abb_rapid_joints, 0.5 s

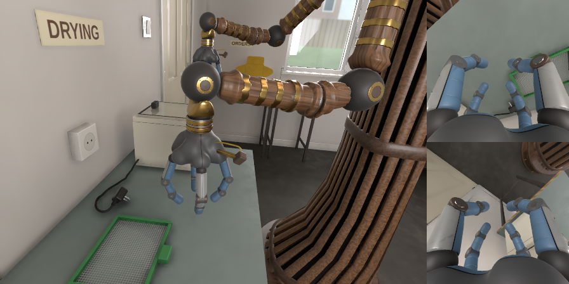R joints 46 48 -85 97 48 -98 -44, 652 -176 252, 0 0 -100, 0 100 0, 60, tips 0 -39 179, 40 0 179, 0 40 179, -40 0 179. L joints 97 7 -67 95 6 -98 -96, 471 521 90, -1 0 -100, -40 92 0, 72, tips 0 43 178, 43 0 179, 0 -48 178, -43 0 178. Torso joints 625. Base. Camera 333 1002 450, 20 -90 -39, -97 -24 6
T_ROB_R: MoveAbsJ [46.1,47.5,-85.1,97.3,48.0,-98.4,-44.0], vmax, fine, tool0;
T_ROB_R: g_MoveTo 59.6;
T_ROB_R: Set_thumb [0.0,-39.4,179.0];
T_ROB_R: Set_index [39.8,0.0,178.7];
T_ROB_R: Set_middle [0.0,39.8,178.7];
T_ROB_R: Set_ring [-39.8,0.0,178.7];
T_ROB_L: MoveAbsJ [96.8,6.9,-67.0,94.9,6.2,-97.8,-95.8], vmax, fine, tool0;
T_ROB_L: g_MoveTo 71.6;
T_ROB_L: Set_thumb [0.0,43.1,178.5];
T_ROB_L: Set_index [43.3,-0.1,178.6];
T_ROB_L: Set_middle [0.3,-48.1,178.5];
T_ROB_L: Set_ring [-42.7,-0.3,178.4];
Set_torso [624.6];
Set_base [0.0,0.0,0.0];

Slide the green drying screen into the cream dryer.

T_ROB_R: MoveAbsJ [46.1,47.5,-85.1,97.3,47.9,-98.4,-44.0], vmax, fine, tool0;
T_ROB_R: g_MoveTo 59.8;
T_ROB_R: Set_thumb [0.0,-39.5,179.0];
T_ROB_R: Set_index [40.1,0.0,178.8];
T_ROB_R: Set_middle [0.0,40.2,178.8];
T_ROB_R: Set_ring [-40.2,0.0,178.8];
T_ROB_L: MoveAbsJ [86.7,23.3,-62.7,79.3,20.6,-89.8,-104.4], vmax, fine, tool0;
T_ROB_L: g_MoveTo 67.9;
T_ROB_L: Set_thumb [0.0,44.1,178.5];
T_ROB_L: Set_index [44.3,-0.2,178.6];
T_ROB_L: Set_middle [0.3,-44.1,178.5];
T_ROB_L: Set_ring [-44.2,-0.3,178.6];
